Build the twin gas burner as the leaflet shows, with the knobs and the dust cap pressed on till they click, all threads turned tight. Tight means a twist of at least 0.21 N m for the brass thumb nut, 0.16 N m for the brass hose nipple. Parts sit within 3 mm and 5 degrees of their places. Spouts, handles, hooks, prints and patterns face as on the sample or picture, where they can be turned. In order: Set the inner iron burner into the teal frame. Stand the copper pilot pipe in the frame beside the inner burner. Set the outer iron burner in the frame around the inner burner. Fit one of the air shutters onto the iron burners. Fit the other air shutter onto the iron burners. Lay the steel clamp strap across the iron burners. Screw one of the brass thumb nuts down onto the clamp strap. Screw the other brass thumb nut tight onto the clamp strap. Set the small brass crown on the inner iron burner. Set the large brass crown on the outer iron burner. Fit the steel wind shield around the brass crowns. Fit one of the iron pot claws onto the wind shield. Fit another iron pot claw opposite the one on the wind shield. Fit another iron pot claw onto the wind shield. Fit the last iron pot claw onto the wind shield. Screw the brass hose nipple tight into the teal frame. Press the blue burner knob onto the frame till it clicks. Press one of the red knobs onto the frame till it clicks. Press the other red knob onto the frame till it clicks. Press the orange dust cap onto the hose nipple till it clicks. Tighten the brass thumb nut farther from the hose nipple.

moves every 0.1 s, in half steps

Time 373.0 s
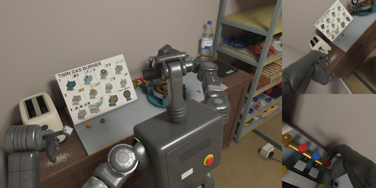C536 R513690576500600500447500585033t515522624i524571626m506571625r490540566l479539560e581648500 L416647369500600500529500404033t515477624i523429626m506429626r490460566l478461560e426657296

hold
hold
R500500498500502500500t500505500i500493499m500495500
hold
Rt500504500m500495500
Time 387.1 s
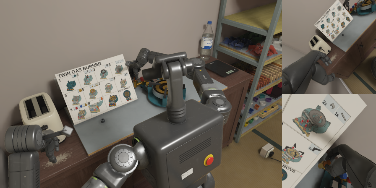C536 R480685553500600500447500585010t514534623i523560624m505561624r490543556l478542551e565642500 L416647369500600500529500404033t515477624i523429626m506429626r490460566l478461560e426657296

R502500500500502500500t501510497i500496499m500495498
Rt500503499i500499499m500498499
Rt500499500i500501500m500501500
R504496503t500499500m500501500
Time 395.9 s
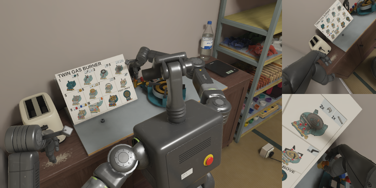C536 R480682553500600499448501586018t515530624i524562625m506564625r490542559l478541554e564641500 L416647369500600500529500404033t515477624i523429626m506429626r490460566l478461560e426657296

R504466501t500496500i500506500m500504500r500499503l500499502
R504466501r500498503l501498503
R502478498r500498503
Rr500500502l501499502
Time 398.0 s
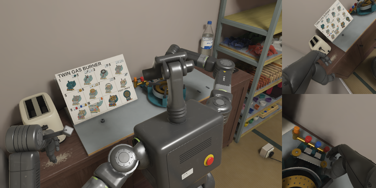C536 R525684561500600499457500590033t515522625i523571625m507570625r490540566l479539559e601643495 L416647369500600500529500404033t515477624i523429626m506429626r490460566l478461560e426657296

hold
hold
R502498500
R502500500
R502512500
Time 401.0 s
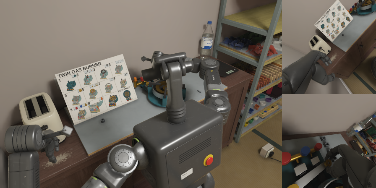C536 R524691561500600500542500591018t507529623i526559624m506565626r490542556l478542551e583644500 L416647369500600500529500404033t515477624i523429626m506429626r490460566l478461560e426657296

Rt501499500i499502500m500501500
R506500499t501499500i499502500m500502500
Rt501498500i500502500m500503500
Rt503493500i500508500m500506500r500499504l500499503
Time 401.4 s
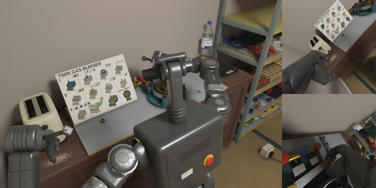C536 R525691561500600500542500591024t508527623i526564625m506568626r490542556l478542551e584644500 L416647369500600500529500404033t515477624i523429626m506429626r490460566l478461560e426657296

Rt506494500i499510500m500504499
Rt505497501i498506501m500502500r500497504l501497504
R500498500t504500501r500499505l501499504
Rl500500503
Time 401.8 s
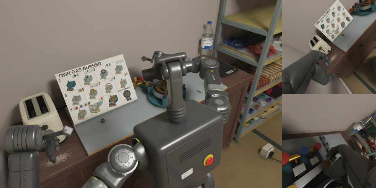C536 R525691561500600500542500591034t514522624i524571626m506571626r490540563l479539556e583644500 L416647369500600500529500404033t515477624i523429626m506429626r490460566l478461560e426657296

Rr500501503l500500503
Rr500500502
Rr500500502
Rl500500501
hold
R500498500
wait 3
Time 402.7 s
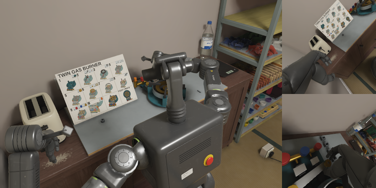C536 R524691561500600500542500591034t514523625i524571626m506571626r490540566l478539559e583644500 L416647369500600500529500404033t515477624i523429626m506429626r490460566l478461560e426657296

R502498498500468500500e532496493
R502498498500436500500
R504498499500418500500
R502500498500416502500t501503500i500496500m500497500
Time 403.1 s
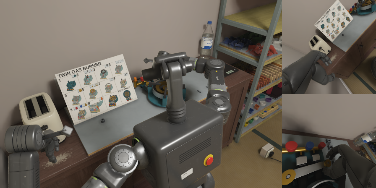C536 R524691561501600499508501600034t514523625i524571626m506571626r490540566l478539559e592644498 L416647369500600500529500404033t515477624i523429626m506429626r490460566l478461560e426657296

R502498500502416502500t501509500i500490500m500491500e558504482
R500498500502424502500t500510500i500494500m500489500
R500496500502450502500t500505500i500493500m500494500
Rt500508498i499495499m500497498
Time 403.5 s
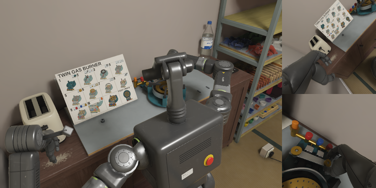C536 R524691561500600500458500591021t516527625i524564626m506564627r490540566l478539559e601645495 L416647369500600500529500404033t515477624i523429626m506429626r490460566l478461560e426657296

R502498500500496500500t500523492i498488496m500491495r500500498l501500498
R502498500500504500500t502535485i497483493m499484492r500500497
R502498500500520500500t502540480i497480491m499482490r500500497l501501497
R502498502500538500500t502540480i497478491m499480490r500500497
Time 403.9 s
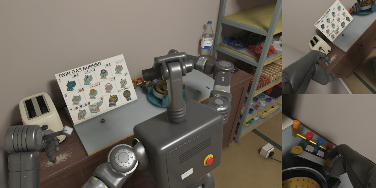C536 R524691561500600500462500592017t518530624i524562625m505563625r490540563l479539557e600645495 L416647369500600500529500404033t515477624i523429626m506429626r490460566l478461560e426657296

R502496502500548500500r500500497l501500498
R504496503500550500500t502539480i495481492r500500497l500500498
R508496503500550500500t503536482i495490496m503478489r500500497l500500498
R510496504500552498500t505532485i497493497m504481491l500500498e464488510
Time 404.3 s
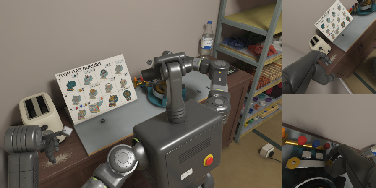C536 R523691561499600500493500600012t511532624i523554623m499565626r490540560l479540554e595645497 L416647369500600500529500404033t515477624i523429626m506429626r490460566l478461560e426657296

R513498504500554498500t507530487i499495498r500501497l500501498
R515498505500554500500t508528488i499497498m506480491l500501498
R513498504498554500500t509526490i499498499m502481492
R515498505498552498500t511524491i499500500m500482493r499501499l500501499
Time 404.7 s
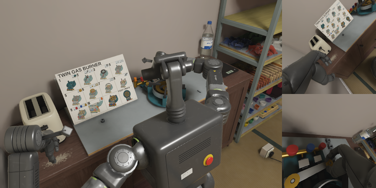C536 R522691561499600500527500596012t507533623i523552623m507568626r490541557l479541552e587644499 L416647369500600500529500404033t515477624i523429626m506429626r490460566l478461560e426657296

R516496503500534498500t513523492
Rt515522492i499502501r500502499
Rt505518493m499476490
Rt501520492i499499500m499475489
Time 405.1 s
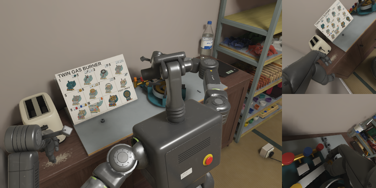C536 R522691562499600501540499592005t522540621i523554624m507566626r490543556l478542551e583644500 L416647369500600500529500404033t515477624i523429626m506429626r490460566l478461560e426657296

Rt497519491i498492496m498481492
Rt495514494i499494497m497485494r499500500
R516500493498506498500t493500500i500504500m498493497r499499502l501499503
R516500493t492483504i501514502m499503499r500498505
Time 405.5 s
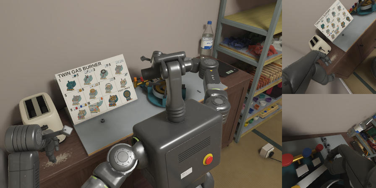C536 R523691562499600501541500591000t524545620i522554623m507565626r490542557l478541552e583644500 L416647370500600500529500404033t515477624i523429626m506429626r490460566l478461560e426657296

Rt491478504i501517502m500505499r500498509l501498507
Rt489476504i501515502m499505499
R511502496498502500500t487479503i501506501
Rt495493500i500501500m500501500l500500502
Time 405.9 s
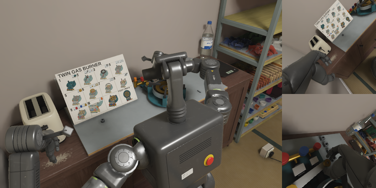C536 R525691561500600500543500590036t514520625i524572626m506571625r490540565l479539559e584644499 L416647369500600500529500404033t515477624i523429626m506429626r490460566l478461560e426657296

Rt500501500r500500501l500500501
Rt502505500i500499500
Rt502504500
hold
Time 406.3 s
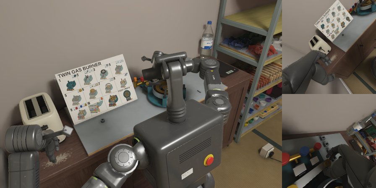C536 R524691561500600500543500590034t514522624i524571626m506571625r490540566l479539560e583644500 L416647369500600500529500404033t515477624i523429626m506429626r490460566l478461560e426657296

hold
R502484500
R500472500
R500464500
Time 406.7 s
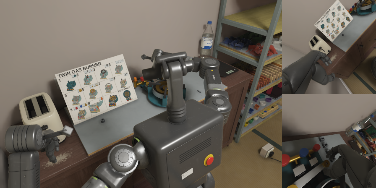C536 R524687561500600500543500590033t514523624i524571626m506571625r490540566l479539560e583643500 L416647369500600500529500404033t515477624i523429626m506429626r490460566l478461560e426657296

R502468500e498480500
R502478500
hold
hold
hold
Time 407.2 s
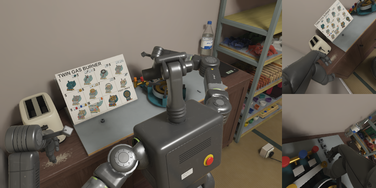C536 R524684561500600500543500590033t514523624i524571626m506571625r490540566l479539560e583640499 L416647369500600500529500404033t515477624i523429626m506429626r490460566l478461560e426657296

R502498498500458500500
R502498498500418500500
R504498499500398500500
R502500500500402502500e564508481
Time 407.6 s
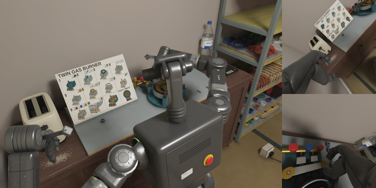C536 R524684561501600499498501600033t514523624i524571626m506571625r490540566l479539560e594642497 L416647369500600500529500404033t515477624i523429626m506429626r490460566l478461560e426657296

R502512500502430502500
R502524500502464502500t501503500i500496500m500497500
R500532498500480500500t501508500i500491500m500492500
R500530500500486500500t501503499i500498499m500498499
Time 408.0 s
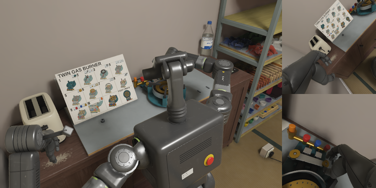C536 R525688561500600499464501593026t515526624i524567626m506568625r490540566l479539560e600644495 L416647369500600500529500404033t515477624i523429626m506429626r490460566l478461560e426657296

R500518500t501516496i499492498m500492498r500500498l500500498
R502508500t500499500i500495500m500496500r501500500l501500500
Ri500501501m500501501
R502502500500502500500t501515496i499495498m500495498r500500499l500500499
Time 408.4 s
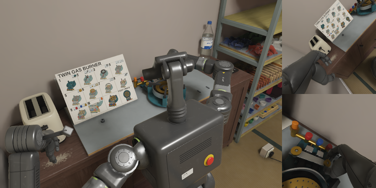C536 R525691561500600500461500592023t516526624i524564626m506565625r491540566l479539559e600645495 L416647369500600500529500404033t515477624i523429626m506429626r490460566l478461560e426657296

R502502500500518500500t503532488i498488495m499488494r499500497l500500497
R500498500500536500500t504539482i497482493m499483492
R500498500500544500500r500500497l501500497
R502498502500546500500t504537482i497481493m499481491r500500497
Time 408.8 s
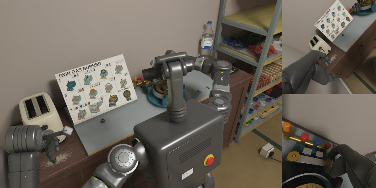C536 R524691561500600500480500598017t514531623i523562625m506564625r490540562l479539556e598645496 L416647369500600500529500404033t515477624i523429626m506429626r490460566l478461560e426657296

R504498503500548500500t506537482m499480491l501501498
R506498503500548500500r500500497l500500498e468490511
R506498501500548500500t510537482i497485494m499479490l500500498
R508498501500550500500
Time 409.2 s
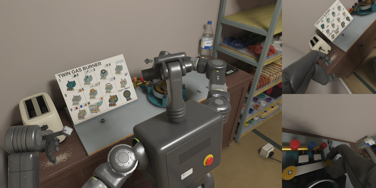C536 R523691561499600500512500599016t509531623i523559624m506566625r490540559l479540553e591644498 L416647369500600500529500404033t515477624i523429626m506429626r490460566l478461560e426657296

R508498499500550498500t514537482m499478489r500501498l500501498
R510498500498548498500
R511498498498532500500t517537482m500477489l500501499
R511498498t519537482r500501499l500501499
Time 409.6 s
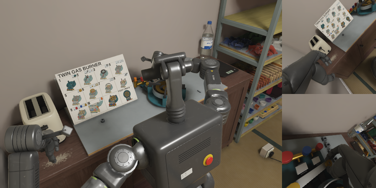C536 R523691561500600500540500592015t506532622i524558624m509567625r490541557l478541552e584644500 L416647369500600500529500404033t515477624i523429626m506429626r490460566l478461560e426657296

Rt520537482m496475488
hold
Rt521537481m494475487r499501499
Rt512520494i498494498m498486495r500501500
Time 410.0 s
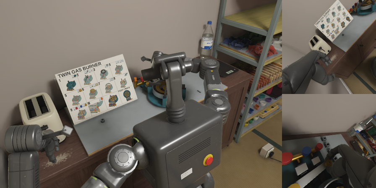C536 R523691561499600500540500592015t507532623i524558624m507567625r490542556l478541551e584644500 L416647369500600500529500404033t515477624i523429626m506429626r490460566l478461560e426657296

R511498498498506500500t499500500i500499500m502498500r500499500
Rt499499500i500501500m503501500r500499500
Rt500499500m501501500
Rt500499499i499502499m502501499
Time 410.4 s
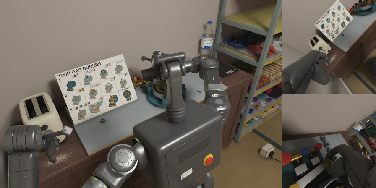C536 R524691561499600500542500591020t505530623i525560624m509569626r490541556l478541551e583644500 L416647369500600500529500404033t515477624i523429626m506429626r490460566l478461560e426657296

Rt500498499i499502499m502502499
Rt504492500i500508500m500506499r500500502l501498502
Rt506493502i499509501m498505500r500499506l501498505
Rt507496502i499508501m497501500r500499505l500499504
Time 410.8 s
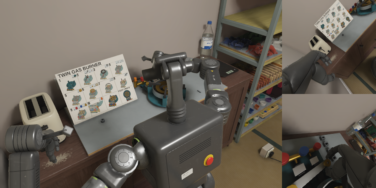C536 R525691561500600500543501590033t509523623i525568625m510574625r490540559l479540553e584644500 L416647369500600500529500404033t515477624i523429626m506429626r490460566l478461560e426657296

Ri499503501m497497501l500499503
Rt503500500m498497500r500500502l500500502
Rt502500500i500499500m499498500r500500502
Rr500500502l500500502
R502496500r500500502
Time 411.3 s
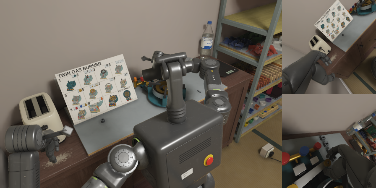C536 R525691561500600499543501590033t514522624i524571625m507571625r490540563l478539557e584644500 L416647369500600500529500404033t515477624i523429626m506429626r490460566l478461560e426657296

R502484500r500500502l500500502
R502472500r500500502l501500502
R500466500
R500466500
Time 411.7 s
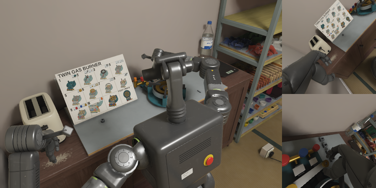C536 R525687561500600499543501590033t515522624i524571625m507571625r490540566l479539560e583642500 L416647369500600500529500404033t515477624i523429626m506429626r490460566l478461560e426657296

R502478500
R502490500
hold
hold
hold
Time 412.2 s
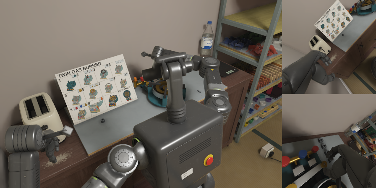C536 R524684561500600499543501590033t515522624i524571625m507571625r490540566l479539560e583641500 L416647369500600500529500404033t515477624i523429626m506429626r490460566l478461560e426657296

R505480497t500494500i500506500m500506500e502486498
R509462493500496500500t500488500i500512500m500512500e511478496
R531444483502488500500t500486500i500514500m500514500
R556438469500480500500
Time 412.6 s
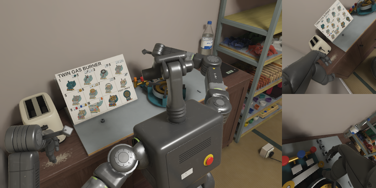C536 R527678560500600500539500592055t515512624i524582625m507582625r490540566l479539560e587638499 L416647369500600500529500404033t515477624i523429626m506429626r490460566l478461560e426657296

R576438459500472500500
R585448454500468500500
R588454452500468500500
R588454452500468500500
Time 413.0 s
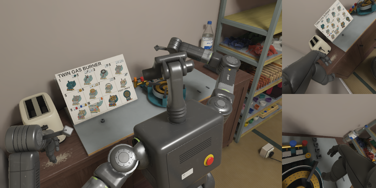C536 R544666551500600500519500598064t515507624i524586625m507586625r490540566l479539560e608637491 L416647369500600500529500404033t515477624i523429626m506429626r490460566l478461560e426657296

R586454452498468500500
R588454452498468500500
R586454452500468500500
R586454452500466500500
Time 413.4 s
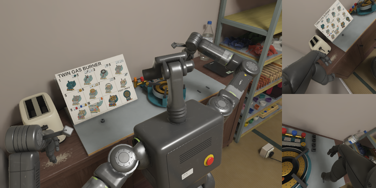C536 R561657541500600500496500600064t515507624i524586625m507586625r490540566l479539560e625639480 L416647369500600500529500404033t515477624i523429626m506429626r490460566l478461560e426657296

R586454452498466500500
R581458457498470500500
R563466466500476498500
R543476477500482498500
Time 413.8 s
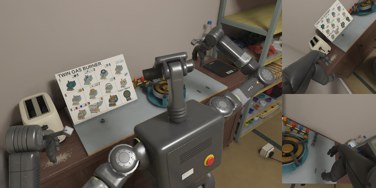C536 R578649532500600501475499597064t515507624i524586625m507586625r490540566l479539560e636643468 L417647369500600500529500404033t515477624i523429626m506429626r490460566l478461560e426657296

R520488489
hold
hold
R498500502
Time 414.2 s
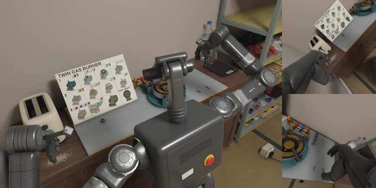C536 R581647530500600500471500596064t515507624i524586625m507586625r490540566l479539560e638643467 L417647369500600500529500404033t515477624i523429626m506429626r490460566l478461560e426657296

hold
hold
R498500502
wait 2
R483506505500498500500t500507500i500495500m500495500
R464514508500494500500
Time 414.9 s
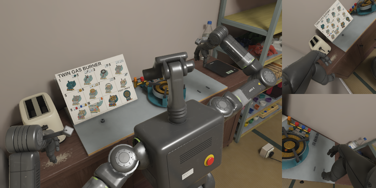C536 R578648531500600500470500595058t515511624i524584625m507584625r490540566l479539560e637643467 L417647369500600500529500404033t515477624i523429626m506429626r490460566l478461560e426657296

R437524511498490500500i500495500m500495500
R420532516498488500500i500499500m500499500
R407538518500486500500t501506500i500497500m500497500r500500498l500500499e469488537
R405540518500484500500t500501500i500499500m500499500r499500500l500501500e467484535 Le501498496
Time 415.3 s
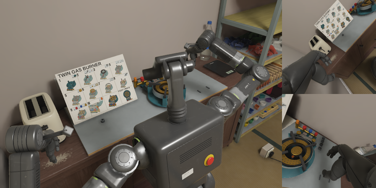C536 R562655534500600500461501592048t515516624i524580625m507580625r490540565l479539559e632641473 L416647369500600500529500404033t515477624i523429626m506429626r490460566l478461560e426657296

R405538518500484502500t500505500i500496500m500497500r500500499l500500499
R405540518500486502500t500498500i500499500m500499500r500500501l500500501
R405540518502486500500
R405540518502484500500
